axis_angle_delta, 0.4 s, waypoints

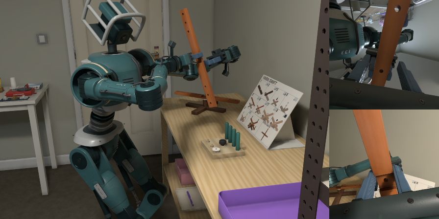R 378 144 432, 49 87 12, 81 -50 31, 36. L 409 172 392, -47 -87 -12, 82 -48 31, 58. Base. Camera 781 -1296 659, -35 89 -31, 93 36 -3

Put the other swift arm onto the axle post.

right position: 0.0 0.0 0.1; rotation: 0.77 -0.62 -0.16 0.1; gripper: 0.0
left position: -1.3 -2.4 -0.3; rotation: -0.65 -0.75 0.13 0.1
